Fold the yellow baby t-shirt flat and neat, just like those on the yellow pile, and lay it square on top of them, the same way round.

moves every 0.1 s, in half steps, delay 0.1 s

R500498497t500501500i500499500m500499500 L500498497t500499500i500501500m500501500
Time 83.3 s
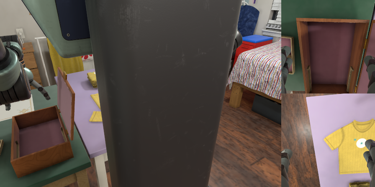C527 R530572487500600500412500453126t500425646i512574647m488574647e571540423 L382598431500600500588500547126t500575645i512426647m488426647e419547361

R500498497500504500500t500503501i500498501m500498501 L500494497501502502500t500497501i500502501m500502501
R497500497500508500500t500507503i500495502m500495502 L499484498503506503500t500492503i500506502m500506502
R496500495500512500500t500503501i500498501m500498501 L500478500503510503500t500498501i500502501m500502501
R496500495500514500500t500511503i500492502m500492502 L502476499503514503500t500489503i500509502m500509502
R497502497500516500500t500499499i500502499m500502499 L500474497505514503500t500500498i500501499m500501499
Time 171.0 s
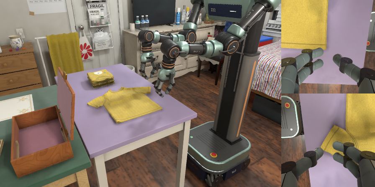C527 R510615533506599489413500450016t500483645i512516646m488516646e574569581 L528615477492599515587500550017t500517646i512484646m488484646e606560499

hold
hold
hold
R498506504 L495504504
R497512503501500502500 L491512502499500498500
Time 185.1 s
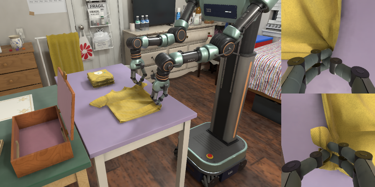C527 R496622525511599490413504451000t500495641i512506645m488507645e556564575 L521628476491598519587498549000t500498641i512499644m488499644e600563496

R525498508 L525498508 B512497500
R522498507 L519498507 B509498500
R518498506 L518498506 B507498500
R512498505 L514496504 B505499500
hold
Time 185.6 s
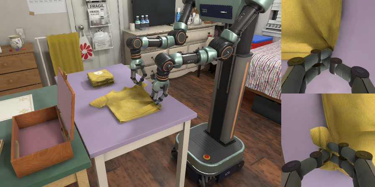C527 R496622525511599490413504451000t500495641i512506645m488507645e556567575 L521628477491598519587498549000t500498641i512499644m488499644e599566498

hold
R503498500
hold
hold
hold
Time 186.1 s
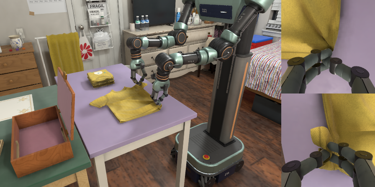C527 R496622525511599490413505451000t500495641i512506645m488507645e556567575 L521628476491598519587498549000t500498641i512499644m488499644e599566498

R497498500500500497500 L500498500503500497500
R495496497502500493500 L499496498505500493500
R490496495503500492500 L496496498505500490500
R488496495504500489500 L495496497508500488500
R486496493504500489500 L495496497511500488500
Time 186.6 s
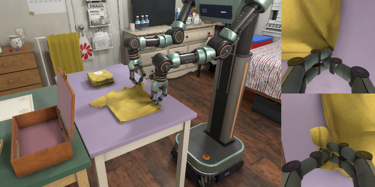C527 R494622524517598492414511451000t500495641i512506645m488507645e550564573 L520628476498597523587490549000t500498641i512499644m488499644e594562493

R485494492502500487500 L493494498511500488500
R485494492504502486500 L495496497510500487500
R486494493504502486500 L493494495510500487500t500485490m500513493
R488496495504500489500 L492496497508500488500
R490494495502500490500 L496494498508498488500
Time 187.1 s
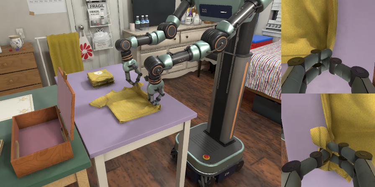C527 R490621522529596496415524452000t500495641i512506645m488507645e537552569 L518627475510594532584474547000t500497640i512499644m488500643e583548484

R492494497503500492500 L503492500506498492500i500514492
R495494497502500493500 L508492501
hold
R503496503
R504498505500500500500 L508496503
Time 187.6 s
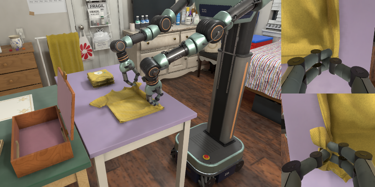C527 R488621520534594497417529453000t500495641i512506645m488507645e531544567 L517627474513593535583470547000t500497640i512499644m488500643e578540480

R503496503
Lt500489493i500511494m500510495
Lt500495497i500506497m500505498
Lt500501500i500501500m500500501
R505496503 Lt500507503i500496502m500495502
R507494505 Lt500507503i500496502m500495502
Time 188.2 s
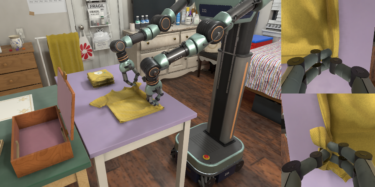C527 R488620521534594497417529453000t500495641i512506645m488507645e531543567 L517627475513593535583470547000t500499641i512498645m488499645e579541480

Lm500495502
Lt500507502
Li500497501
hold
Lm500495501
R508498503 L510496505m500495502 B502500500
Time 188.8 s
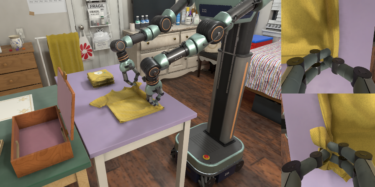C527 R488620521534594497417529453000t500495641i512506645m488507645e531544567 L518627475513593535583470547000t500501640i512497645m488498645e579541480

R512498505 L514496507t500507502i500496501m500494502 B504500500
R515496508 L518498508 B506499500
R516496510 L519498507 B508499500
R520498511 L522498510t500504502i500498501 B510499500
R525498513 L525496513t500495498i500504498m500504498 B512499500
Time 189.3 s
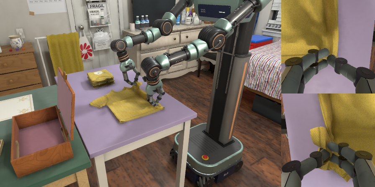C527 R488620521534594497417529453000t500495641i512506645m488507645e533551568 L518626475513593535583470547000t500507642i512493646m488492647e582552484

R526498512 L526498512t500504502i500501501m500501501 B513499500
R529498512 L527498513t500504503m500501501 B514499500
R532498512 L531498515t500504503m500500501 B515499500
R530498514 L530498514i500501500m500501500 B515499500
R529498515 L530498514t500498501i500501500 B515499500
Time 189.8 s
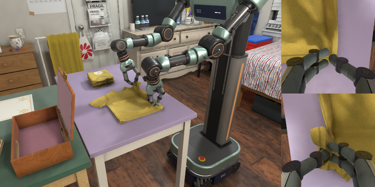C527 R489620521534594497417529453000t500495641i512506645m488507645e535560568 L518626475513593535583470547000t500510645i512494647m488494647e583561486

R529498515 L529498515m500501500 B515499500
R527498513 L527498513t500497500i500501500m500501500 B515499500
R526498512 L526498512t500494497i500506497m500507497 B513499500
R523498512 L525498510t500484491i500514493m500515493 B512499500
R521498509 L519498510t500477485i500520489m500520489 B510499500
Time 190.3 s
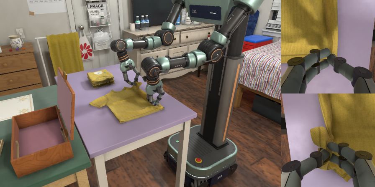C527 R488620521534594497417529453000t500495641i512506645m488507645e535566567 L518626475513593535583470547000t500505644i512498646m488498646e583567488

R516498507 L516498510t500481488i500516491m500516491 B508499500
R512498505 L512500505t500489494i500510495m500509495 B505500500
R510498505 L508498503t500496498i500504498m500504498 B503500500
Lt500502501i500499501m500499501
Lt500503501i500498501m500498501
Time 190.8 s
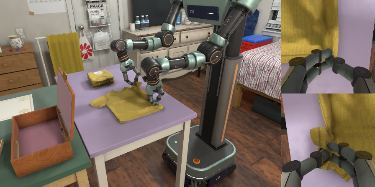C527 R489620521534594497417529453000t500495641i512506645m488507645e535567567 L518626475513593535583470547000t500505643i512499645m488499646e583568488

hold
hold
R499498498 L503498500
R496498498 L504496502501500502500t500502500i500497500m500497500
R495498497 L506496500501500504500t500506501i500493501m500493501
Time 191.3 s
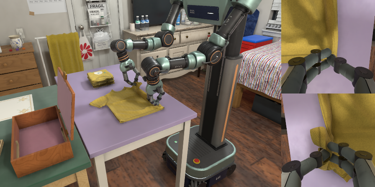C527 R488620521534594498417529453000t500495641i512506645m488507645e535567566 L518626475513593536583470547000t500506644i512497646m488497646e583568488

R493498495502500499500 L507496502i500491501m500491501
R492498494 L507496502501498504500t500509501i500489501m500489501
R489496494503500500500 L505494503t500505501i500494500m500494500
R489496494 L507494502501500504500t500508501i500492500m500492500
R489498494i500484492 L507494502502500506500t500504500i500495500m500495500
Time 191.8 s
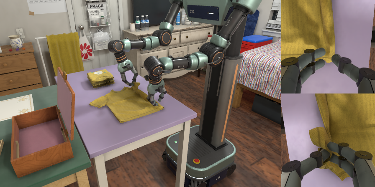C527 R485620519535594499417530453000t500495641i512506645m488507645e531564564 L520625475509593536584473548013t500516645i512486647m488486647e586570489

R489498494 L508496501t500507500i500492500m500493500
R489496494502500499500 L507494502501498504500t500503500i500496500m500496500
R486496493503500500500 L508494503502498506500t500507500i500493500m500493500
R488498495 L507496502502500506500t500503500i500496500m500496500
R489498494 L507496502501500504500t500507500i500493500m500493500
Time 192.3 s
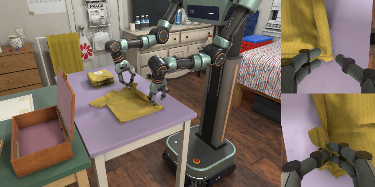C527 R481620517535594501417531453000t500495641i512506645m488507645e526560562 L521625476504592538585476548030t500524645i512477647m488477647e590572490

R492496494502498499500 L507494502501500504500t500503500i500497500m500496500
R492496494 L507496502501500504500t500506500i500494500m500494500
R493498495 L504496502501498504500t500503500i500497500
R493498498 L504496502t500505500i500495500m500495500
R496498498503500500500 L504496502501500502500
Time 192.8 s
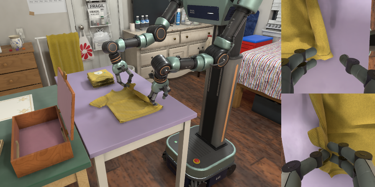C527 R479620515536593502418532453000t500495641i512506645m488507645e522556560 L522624476501592539585479549042t500530645i512471647m488471647e592573490

hold
R500496500
R501498502
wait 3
R501498502
R500500500 L501498502
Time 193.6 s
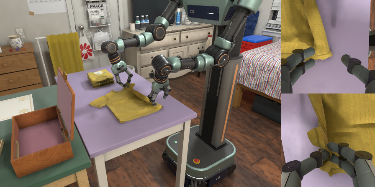C527 R478620515536593503418533453000t500495641i512506645m488507645e521555560 L522624476500592539585479548047t500533645i512469647m488468647e593573490

hold
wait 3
L503498500
R506498498 L505498496 B500498500
R509498492 L508500493 B501495500
R511496488 L509498489 B501492500
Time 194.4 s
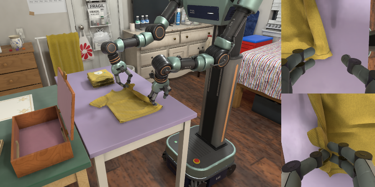C527 R478620514536593503418533453000t500495641i512506645m488507645e521555560 L522624476500592540585479548047t500533645i512469647m488468647e592573490

R511496488 L511498488 B501490500
R514498485 L514498485 B501488500
R518498482 L517498480 B501487500
R519498479 L517498477 B501486500
R519498476 L519498476 B502485500
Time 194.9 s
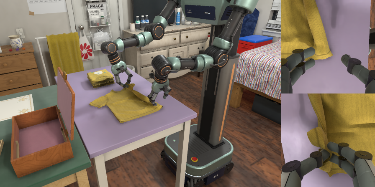C527 R478620515536593503418533453000t500495641i512506645m488507645e519554562 L522624476500592539585479548047t500533645i512469647m488468647e592574491

R519498479 L519498479 B502485500
R517498480 L517498480 B501486500
R516498481 L516498481 B501488500
R517496483 L517498483 B501489500
R515496487 L514498485 B501491500
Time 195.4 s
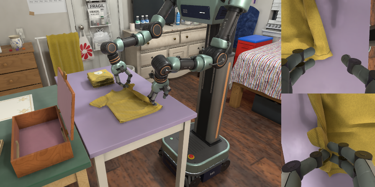C527 R478620515536593503418533453000t500495641i512506645m488507645e517552565 L522624476500592539585479548047t500533645i512469647m488468647e591575493

R512498490 L509498489 B501493500
R508498493 L506498492 B501495500
hold
hold
hold
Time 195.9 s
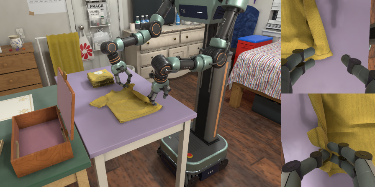C527 R478620515536593503418533453000t500495641i512506645m488507645e516552565 L522624476500592539585479548047t500533645i512469647m488468647e591575493

hold
hold
hold
L498498507497500505500t500501500i500498500m500499500
L495498510495500510500t500503500i500497500m500497500
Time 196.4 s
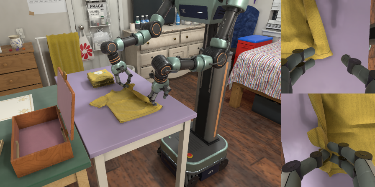C527 R478620515536593503418533453000t500495641i512506645m488507645e516552565 L522624476500592539585479548047t500533645i512469647m488468647e591575494

L495498512493500514500
L493498514492500515500t500504500i500497500m500496500
L493500516492500518500i500497500
L492500518491500521500t500504500i500496500m500496500
L492502518488500523500i500496500
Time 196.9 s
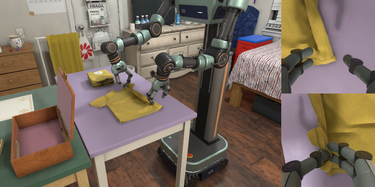C527 R478620515536593503418533453000t500495641i512506645m488507645e516552565 L519624479487594533587495549055t500537645i512465647m488465647e597578500

L490504516488500523500t500504500i500496500m500496500
L489504518489500520500
L490506516490500519500
L490512516492500518500
L492518515493500514500
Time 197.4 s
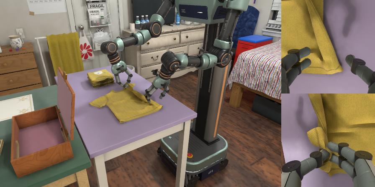C527 R478620515536593503418533453000t500495641i512506645m488507645e516552565 L516626483468592523586517548063t500541645i512461647m488461647e604579510

L495518512494500511500
L495520512494498511500
L496518511495500510500
L498514507495500507500
L498506504
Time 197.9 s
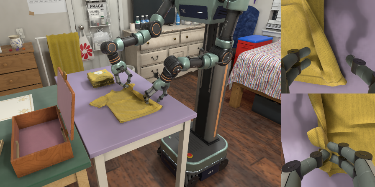C527 R478620515536593503418533453000t500495641i512506645m488507645e516552565 L514631486460590519584528547063t500541645i512461647m488461647e607579516

hold
hold
L501498502
hold
L497498505500500503500
L492498509501502504500t500499500
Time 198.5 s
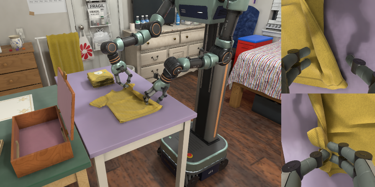C527 R478620515536593503418533453000t500495641i512506645m488507645e516552565 L513632487458589518583530547063t500541645i512461647m488461647e607579516

L489498512504502505500
L488498510504502505500
L488500508502502506500
L490498506t500499500i500501500m500501500
L490498503501500504500
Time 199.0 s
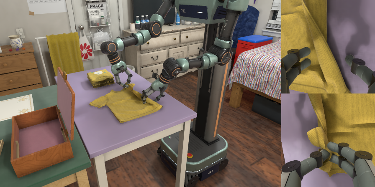C527 R478620515536593503418533453000t500495641i512506645m488507645e516552565 L510632489455587521583532547062t500540645i512461647m488461647e605579517

L489498502502502506500
L490498501502502506500
L492500499
L489500496501500504500t500496500i500503500m500503500
L488500495t500491499i500507499m500507499
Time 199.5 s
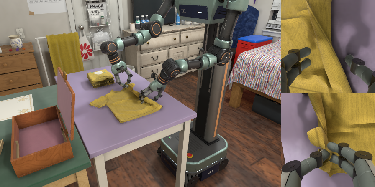C527 R478620515536593503418533453000t500495641i512506645m488507645e516552565 L506632489451584523582534547060t500539645i512462647m488461647e604579515

L488500495498500504500t500484497i500512498m500512498
L486498493t500483497i500514498m500514498
L486496493t500504501i500498500m500498500
L490496495497500503500t500508502i500496501m500496501
L495496497498500504500
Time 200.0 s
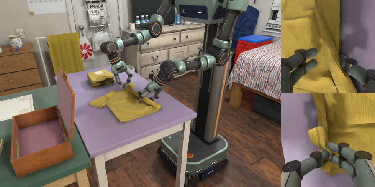C527 R478620515536593503418533453000t500495641i512506645m488507645e516552565 L503632486450584521581537546044t500530645i512469646m488469646e602579513

L497494497498500504500t500501501i500501501m500501501
L500488494498500504500m500502500
L502486493497500503500t500496500i500504500m500504500
L502486493497500503500
L505486493t500489497i500508498m500509498
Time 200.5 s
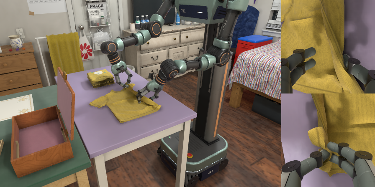C527 R478620515536593503418533453000t500495641i512506645m488507645e516552565 L502629485447582520580540545042t500530645i512471646m488471647e603579513

L505484493497498500500t500498500i500501500m500502500
L505486493t500490498i500508499m500507499
Lt500501501i500501501m500500501
L503496500t500494499i500505499m500505499
Lt500503502i500499501m500499501
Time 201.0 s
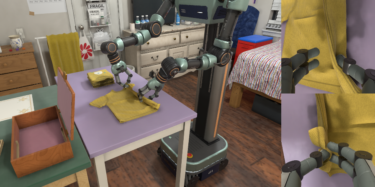C527 R478620515536593503418533453000t500495641i512506645m488507645e516552565 L503627483447583519579541545029t500523644i512477646m488476646e603579512

Lt500503501
Li500498501
hold
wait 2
L505500496499500498500t500499500m500501500
L509502492498498494500t500499500
